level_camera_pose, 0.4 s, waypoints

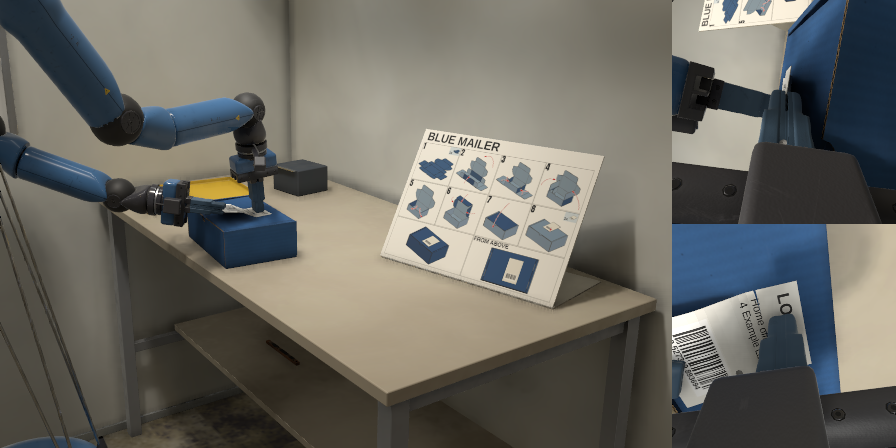R -177 477 1701, 5 99 14, 89 -11 45, 0. L -257 470 1656, 99 12 -4, -13 99 -6, 0. Base. Camera 574, 0 29 96, 100 0 0
R456619675505599514589489545000 L436617664599512496487599494000 B500500500

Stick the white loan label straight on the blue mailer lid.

R456621675505599514589489545000 L435617664599512496487599494012
